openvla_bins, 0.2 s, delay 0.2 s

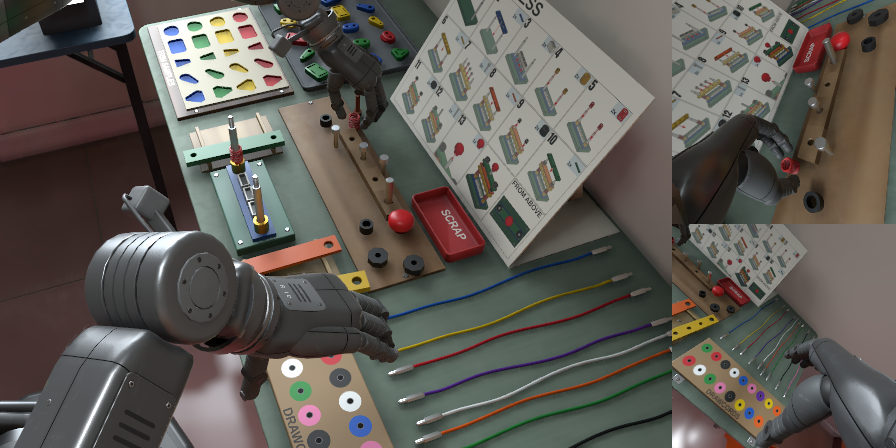R -24 120 616, 1 67 74, 86 -38 33, 96, tips 15 -12 123, 21 106 124, 4 106 125, -13 107 122, -28 104 102. L 31 -185 1177, 1 67 74, -91 -30 28, 29, tips 15 -25 125, 24 -69 125, 6 -69 125, -10 -40 66, -22 -40 60. Camera 784, -1 -67 -74

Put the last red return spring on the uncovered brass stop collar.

128 128 128 128 128 128 255 128 128 128 128 128 128 128 128 128 128 128 128 128 128 128 128 128 128 128 128 128 39 128 126 128 128 131 128 128 131 128 128 128 128 128 128 128
